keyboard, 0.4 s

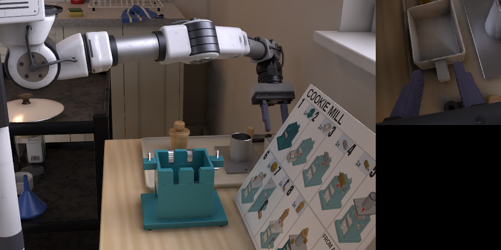R 251 488 1299, 9 77 -64, -99 -1 -14, 40. Base. Camera 554, 1 35 94, 100 -2 0

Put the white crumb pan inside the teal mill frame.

> a1 f11 s4
